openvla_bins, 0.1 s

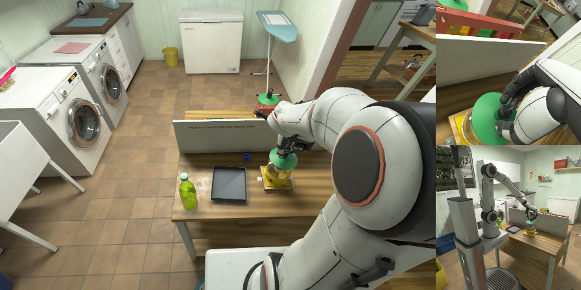R 281 26 808, -1 68 74, 78 -46 43, 33, tips 22 39 177, 34 94 178, 9 94 178, -14 57 94, -30 55 85. Base. Camera 827, 0 -67 -74

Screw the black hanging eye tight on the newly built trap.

128 128 128 127 117 116 61 128 128 128 128 128 128 128 128 128 128 128 128 128 128 128 128 128 128
